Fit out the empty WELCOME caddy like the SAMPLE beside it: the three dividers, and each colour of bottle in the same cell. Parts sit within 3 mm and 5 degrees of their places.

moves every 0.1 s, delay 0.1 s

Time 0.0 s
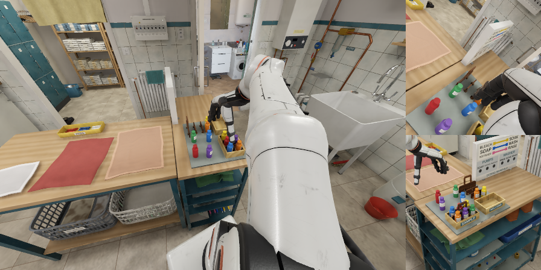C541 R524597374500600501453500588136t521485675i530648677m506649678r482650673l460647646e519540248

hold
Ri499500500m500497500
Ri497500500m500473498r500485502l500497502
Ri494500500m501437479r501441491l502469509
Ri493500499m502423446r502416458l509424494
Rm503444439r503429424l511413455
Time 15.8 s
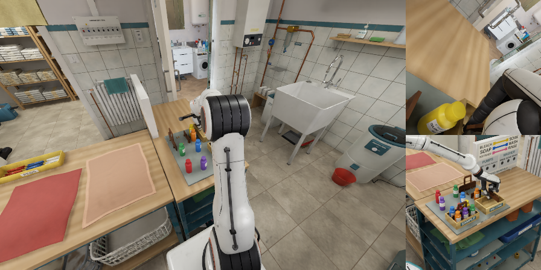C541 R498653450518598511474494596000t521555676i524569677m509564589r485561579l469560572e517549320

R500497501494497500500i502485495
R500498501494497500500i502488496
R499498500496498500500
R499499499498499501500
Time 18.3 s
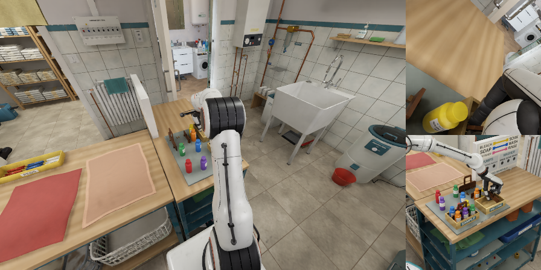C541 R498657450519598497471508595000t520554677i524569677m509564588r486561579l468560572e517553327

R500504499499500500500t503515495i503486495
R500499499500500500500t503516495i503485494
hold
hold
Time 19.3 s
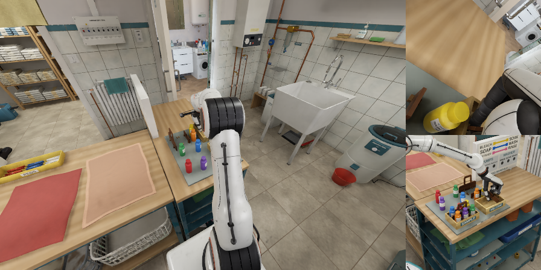C541 R498657450519598496471509595000t520553677i525568677m509564588r486561579l468560572e517554327

R502496498501500502500t500499500i500501501
R502496498502500503500t500499500i500502501
R502496498502500504500t501498499i499507501m500499503r500499502l500499502
R503496498502499504500t501493499i498513501m500499508r500496504l501498505
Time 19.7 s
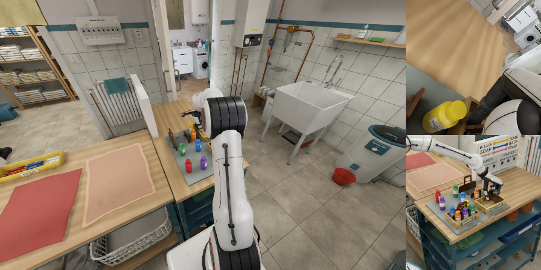C541 R498656450516599498470506595000t520551677i525570678m509564589r486561579l468560572e518553326

R504495498502499505500t501492500i497518502m500497510r500498504l501498504
R504492499503499507500t501496500i498511500m500498510r500498509l501498507
R505488499504499510500t500501500i498505500m500499507r500499507l500500505
R508484499505498511500t500503500m500501506r500499504l500500504
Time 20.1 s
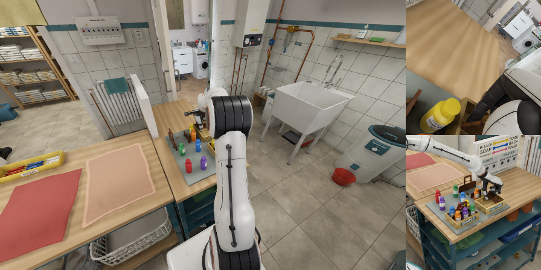C541 R499653449507600502469500595008t521544677i523586679m509561600r486558587l469557579e520551323

R508482499504498511500m500500503r500500503l501500502
R507483499504498510500m500500502r500500503l501500502
R505489499503499507500m500500501
R503493499501500504500r500500503l500499502
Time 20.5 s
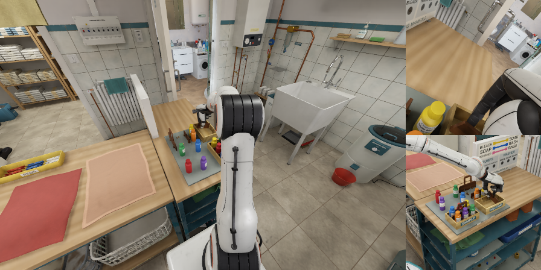C541 R501647450492599509466489594006t521547677i522586679m509561605r486557592l469557582e525548320

R501497499500500502500
Rl501499501
Rl501499501
hold
hold
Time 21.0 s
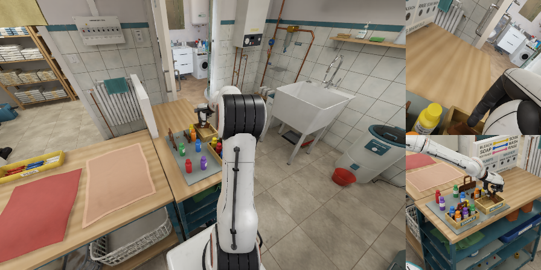C541 R501646450489599509467488594006t521547677i522586679m509562605r486557594l470555585e525548319

hold
hold
R499499498
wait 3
R500501500497497502500t500506500i501493500
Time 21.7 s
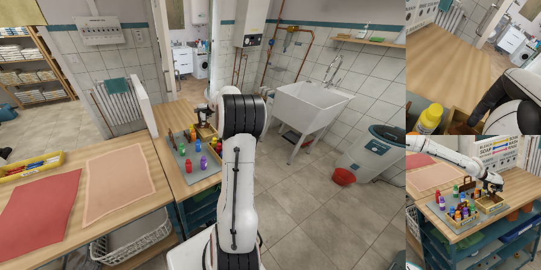C541 R501646450489599509467488594006t521547677i522586679m509562605r486557594l470555585e525548319

R501502502495495503500
R502501502495496503500t500506500i501493500
R501499500497498503500t500505500i501493500
Rt500505500i501494500
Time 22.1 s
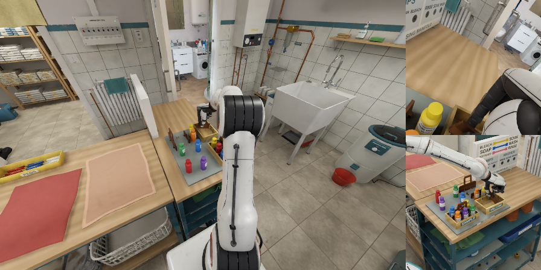C541 R501646450485599502462493592000t521553677i523579679m509562605r486557594l470555585e527551323

Rt500501500i500496499
Rt501506498i501492497m500500499r500500498l500500499
Rt501513495i502488495m500500496r500500496l501501496
R500500499t502520493i502487495m500499495r500500496
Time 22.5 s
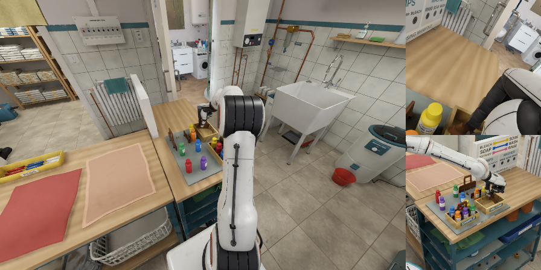C541 R501646450485599502462493592000t521551678i523573678m509562605r486557593l470555584e527551323

Ri502489495m500500495r500500496l501501496
Rt502518494i502490496m500500495r500500496l501501496
Ri502490496m500500496r500500496
Ri502490496m500500496r500501496l500501497
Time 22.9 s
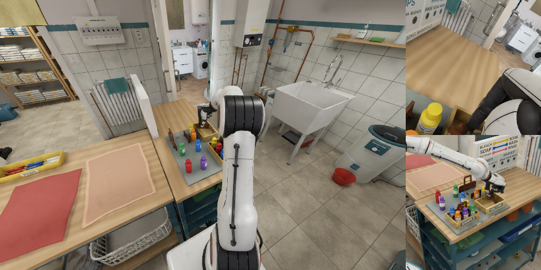C541 R501646450485599502462493592000t521551677i524573678m509562598r486557588l470557579e527551324

Ri502490496m500500496r500501496l500501497
R499499499499500499500
R499498500499500497500i501490496m500500496r499501496l500501497
R499497500499500495500
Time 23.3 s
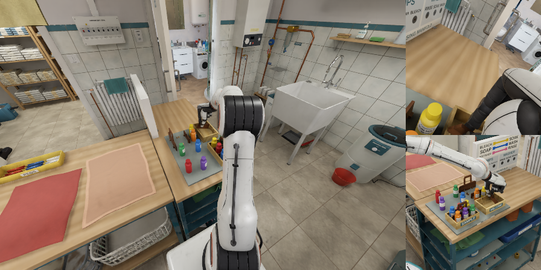C541 R501646450486599501462494592000t521551677i524573678m509562593r486558583l470558575e527551324

R498495500499501492500t502519494i501490496m500501497r499501497l500501498
R498494501499501491500
R497495501500500490500i502491496m500502498r500502498l500501499
R497496500501500490500
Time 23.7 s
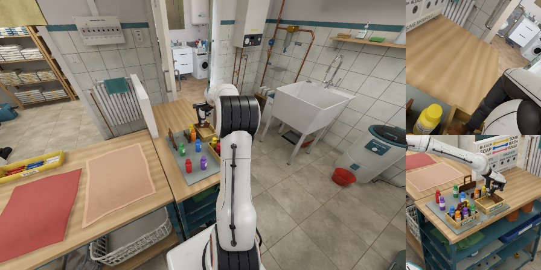C541 R501645451499600499462500593000t521551677i524572678m509563590r486559580l469559573e524551324

R497496499502500491500
R497496498503500492500
R497497498503500493500
R498497498503500494500
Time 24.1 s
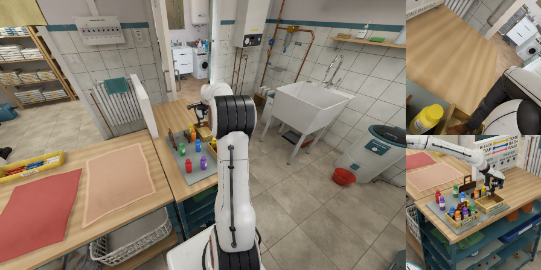C541 R500644451510600503463501593000t521551677i524572678m509564589r486560579l469560572e522550322

hold
hold
hold
hold
R500499499501500500500
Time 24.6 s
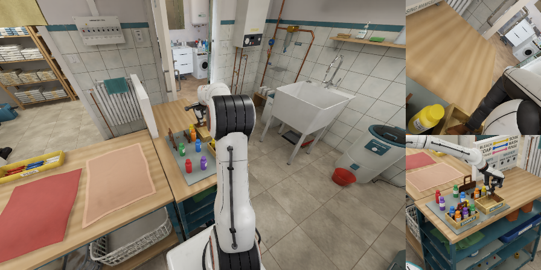C541 R500643451513599505463501593000t521551677i524572678m509564589r486560579l469560572e520549321

R500499498502502499500
R499500497504503499500
R498501497504501497500t503519494i501491496r500501500
R498503498503500496500
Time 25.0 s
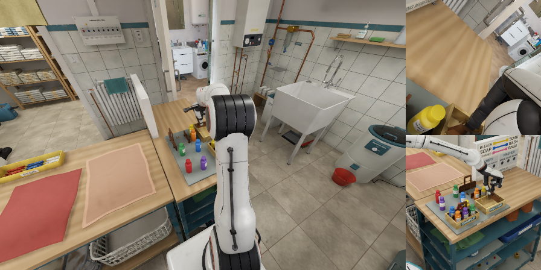C541 R500644450515599508465498594000t521551677i524572678m509564589r486560579l469560572e520548319

R498504498502500496500
R499506498501500497500
R499505498501500498500
R499505498501500498500
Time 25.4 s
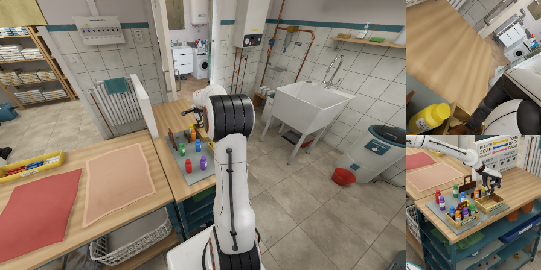C541 R499646450520597510465497594000t521551677i524572678m509564589r486561580l469560572e519548319

R499504499501500498500
R500505499501500498500
R500506498t504520493i501492496
R500504498
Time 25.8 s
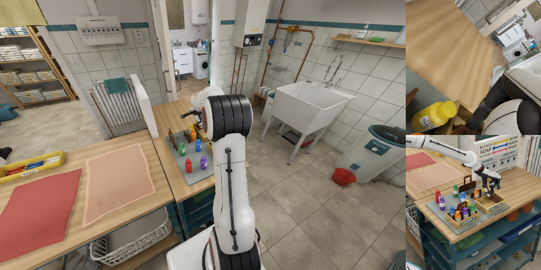C541 R499649450522597512465497594000t521551677i524572678m509564589r486561580l469560572e518548319

R500504499501500499500
R500505499
R500505499
R500504499
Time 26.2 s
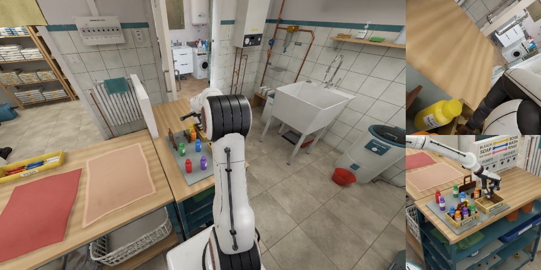C541 R499651450523596513465496594000t521551677i524572678m509564589r486561580l469560572e518548319

R500505499
R500505499
R500504498
hold
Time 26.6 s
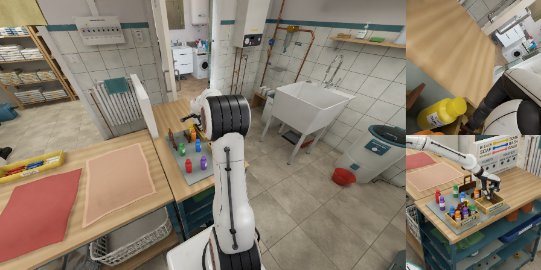C541 R499653450523596513465496594000t521551677i524573678m509564589r486561580l469560572e517549320

hold
Rt504519494i501495498
Rt502509498i501496499
Rt500499500i500501500
hold
R501496499t500499500i499502501
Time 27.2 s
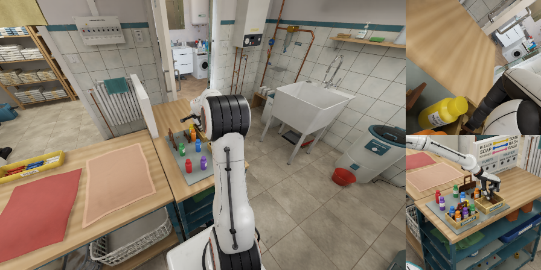C541 R499654450523596513465496594000t521550677i524573678m509564589r486561580l469560572e517549320

R501485499t500499499
R500475499500498500500t500498499i499505501
R498476498499493501500t500492499i498515500m500497505r500498506l500500503
R496484496498488502500t500489500i498513500m500498510r500498505l501497507
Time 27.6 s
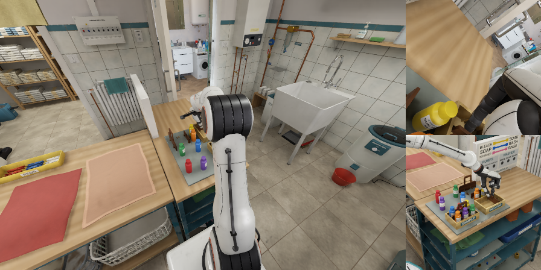C541 R498646450523597513460497592003t521546677i523578679m509563590r486560581l469560573e519547318

R495487496498485503500t500486500i498518499m500499507r500496506l502495506
R495487496498485503500i499513499m500500504r500498507l501497506
R495488495498484504500t501496500m500500503r500499506l500501504
R493489495497480504500t501501500i500503500r500501505l500501504
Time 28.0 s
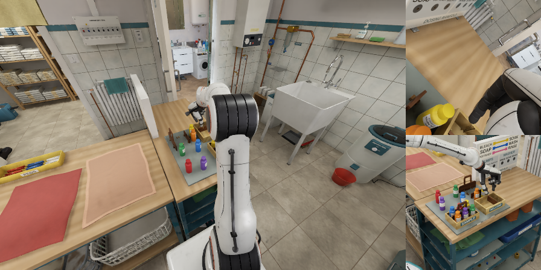C541 R496641448517597515443498582024t521533677i521596678m509562598r486557589l470555580e520547317

R493489495496478504500t500503500m499500503r500500503
R492489495495477505500m499500503r500500503
R490490493494472505500t500501500m500500503l501499501
R488491493493469504500m500500503
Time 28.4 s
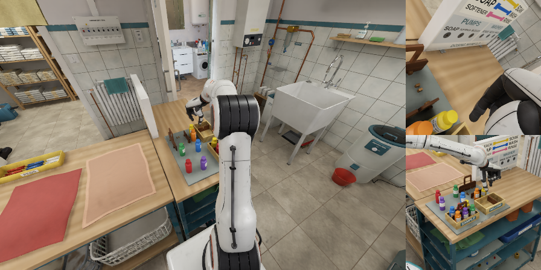C541 R492637446508599513419498558022t521536677i521598678m509561601r486557593l470556583e523549321

R488492493492467503500m500500503l500499501
R489494493492469502500m500501503
R490497493492472501500
R491501494493478501500
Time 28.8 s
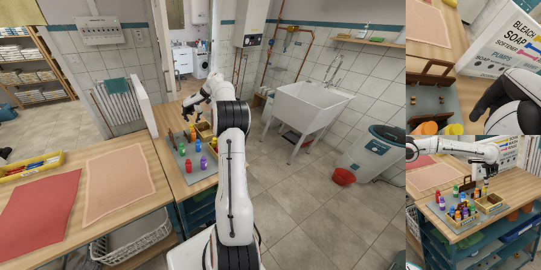C541 R486634443501600506401500514022t521536677i522598678m509561605r486557594l469555584e524560335

R494503496495486500500
R497502497497493500500
hold
hold
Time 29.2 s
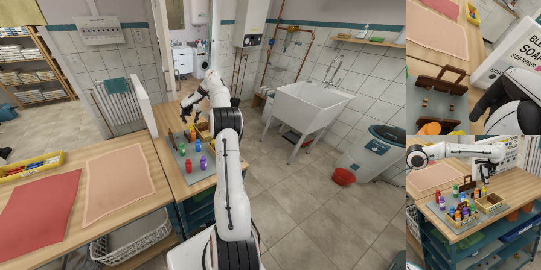C541 R484635441500600501400500495023t521536677i522597678m509562605r486557594l469555585e523570344

hold
R501508499t500504500i500495500
R502515498t500505500
R502517498i500495500
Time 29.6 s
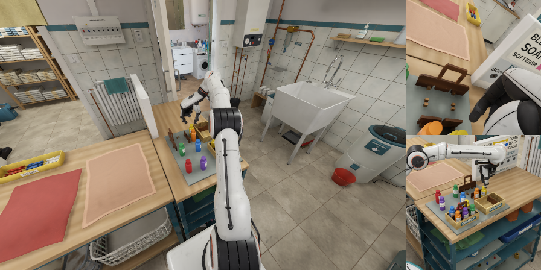C541 R484637441500600500400500496020t521537677i522595678m509562605r486557594l469555585e523571345

R501512498500500500500t500504500i500494500
R500508498t500504500
R500504499t500504500i500494500
Rt500504500i501494500
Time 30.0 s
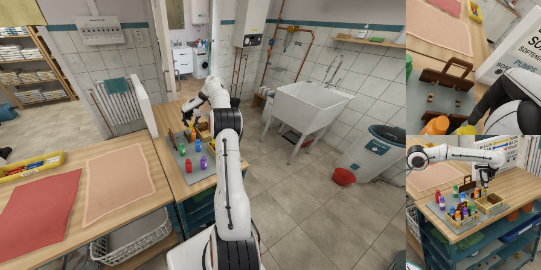C541 R485643441500600500400500496011t522543677i522589678m509562605r486557594l469555585e523571345

Rt500504500i501494500
Rt500502499i501497499
Rt501507498i501492497m500500497r500500497l501501498
Rt501513496i502487495m500499495r500500496l501501496
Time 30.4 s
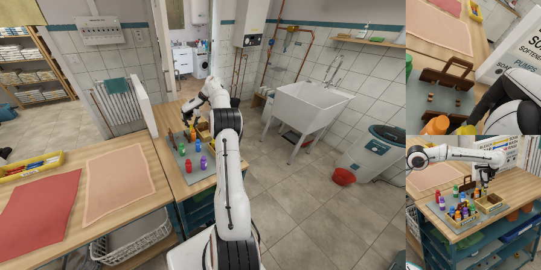C541 R485643441500600500400500496008t522544677i523585679m509562605r486557594l469555584e523571345

Rt501515496i502486496r500500496
R499496499500501500500t501516496m500500495r500500496l501501496
R499493500500502500500t501515496m500500495r500500496l501501497
R496492504500506500500i502486495r500500496l501501497
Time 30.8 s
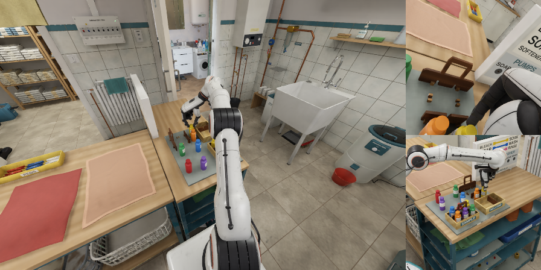C541 R484642441500600500400500497006t521546676i523585678m509562598r486557588l470557579e523571345

R494493509500512500500m500500496r500501496l500501497
R491495513501517500500t502514496m500500496r499501496l500501497
R489497516501520500500
R489499516501520500500m500500496r499501496l500501497
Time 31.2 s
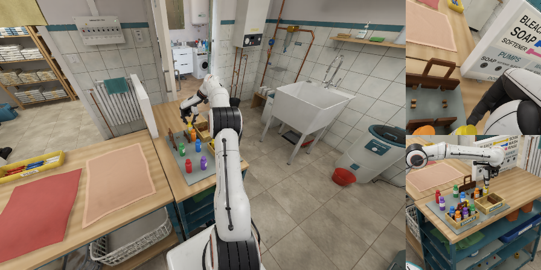C541 R480640447500600499402500521006t522546676i523584678m509562594r486558584l470558575e521569343

R491502514501518500500
R494503509502513500500m500501497l500501498
R497504505502507500500m500502498r500502498
R499505502501503500500
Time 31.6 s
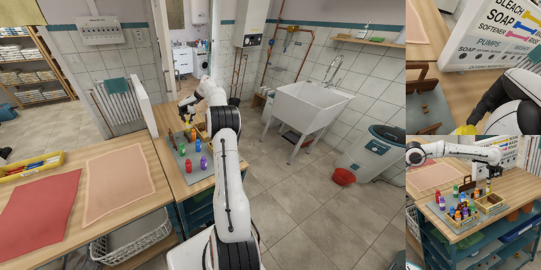C541 R477642452500600499408500539007t522546676i523584678m510563590r486559580l469559573e520567342

R500504500
R500502499
R500500499501500500500
hold
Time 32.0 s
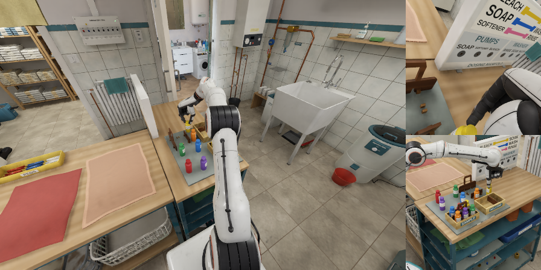C541 R477643452500600500408500540007t522546676i523584678m510564589r486560580l469559573e520567342

hold
R501500499t501507498i501493498
R501501499t500501500i500500501
Rt500499500i500501500
Rt500498500i500501500
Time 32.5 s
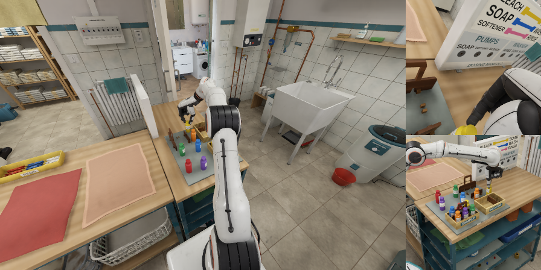C541 R477643452500600500408500540009t522545676i523586679m510564589r486560580l469559573e520567341

R500500499t500498500i500502499
R500497499t500498500i499503500
R500487499t500492500i499510500m500498504r500500504l501498503
R500479497500497500500m500497506r500498505l500498504
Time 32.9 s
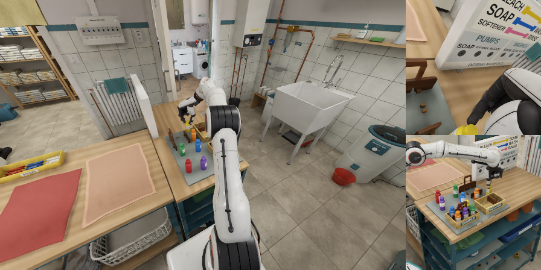C541 R477643452500600500408500540012t522542677i523588678m510564589r486560580l469559573e520567341

R499482488500487501500t500495500i499507500m499498511r500496507l501497508
R498492480501475503500r500498508l500499505
R498503474500468504500m500500506l500500504
R498511473499467504500m500500503r500501505l500500502
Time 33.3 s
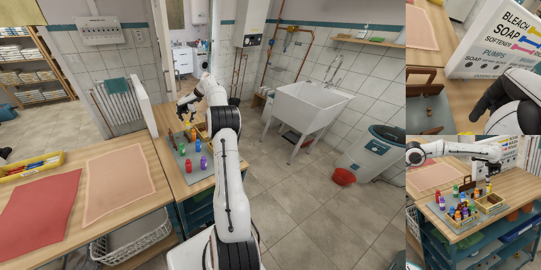C541 R477637448498600501402498521022t521536677i522597678m509561600r486557588l469556580e520568342

R498515475499468504500m500500503r500500503l501500502
R497516477498471503500m500500503r500500503l501500502
R498513481497478502500m500501503l501500502
R498509486497485502500
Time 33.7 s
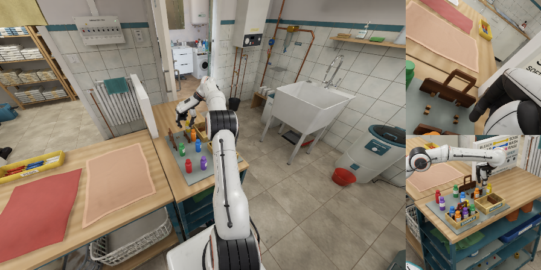C541 R476642437493600500404493474022t521536677i522598678m509561603r486557593l469556582e520576348

R499504493498493501500l500499501
Rl500499501
R500500498
hold
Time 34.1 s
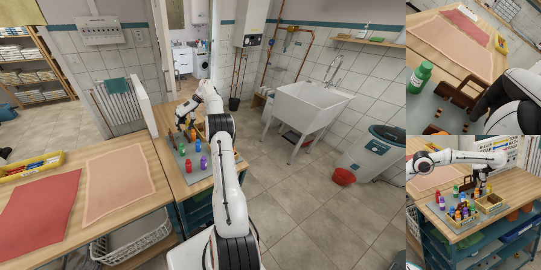C541 R475645434492600497408491461022t521536677i522598678m509561605r486557594l469556584e519580351

Rt500503500i500496500
R501502499t500505500i500494500
R501506499500499500500i500494500
R501511499t500504500i500494500
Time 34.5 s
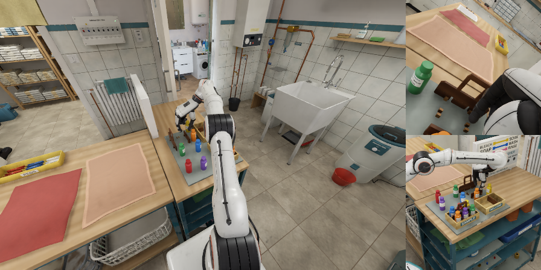C541 R475647434492600497408491461016t522540677i522593678m509562605r486557594l469555584e519581351

R501514499t500504500i500494500
R501515499t500504500i501493500
R500514499t500504500i501493500
R500511498t500504500i501493500
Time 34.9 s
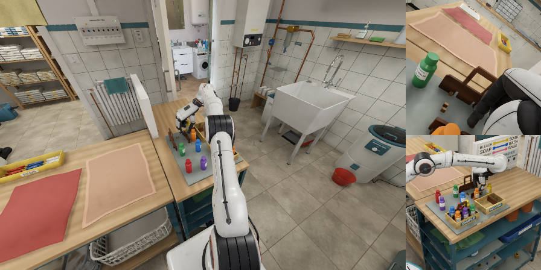C541 R475652434492600496408491461009t522544677i522586679m509562605r486557594l469555584e519582352

R500507498t499504500i500493500
R500502499500500500500t499504500i500493500
R500501499t500504500i501493500
Rt500505500
